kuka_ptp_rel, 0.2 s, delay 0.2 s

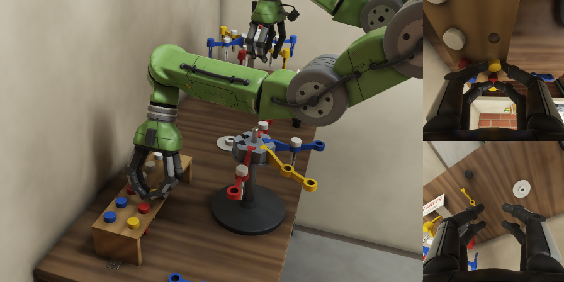R joints 17 -18 73 60 118 151 37, 463 -315 234, 0 0 -100, 45 89 0, 29, tips 18 -23 146, 18 22 146, -18 23 146, -18 -23 146. L joints -13 28 7 55 117 117 152, 582 191 96, 1 42 -91, -100 1 0, 19, tips 18 20 147, 18 -15 145, -18 -8 143, -18 9 143. Torso joints 818. Base. Camera 273 814 647, 24 -82 -52, -95 -30 3

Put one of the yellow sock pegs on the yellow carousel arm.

R: PTP_REL {A1 0.02, A2 -0.09, A3 0.06, A4 0.06, A5 -0.01, A6 0.02, A7 -0.03}
R: GRIP(29.4)
L: PTP_REL {A1 -0.06, A2 -2.83, A3 5.54, A4 3.52, A5 -5.90, A6 8.94, A7 -8.29}
L: GRIP(2.7)
L: SET_thumb({thumb_x 0.1, thumb_y 2.4, thumb_z 2.5})
L: SET_index({index_x 0.0, index_y -3.9, index_z 2.8})
L: SET_middle({middle_x 0.0, middle_y -3.4, middle_z 2.5})
L: SET_ring({ring_x 0.0, ring_y 3.3, ring_z 2.9})
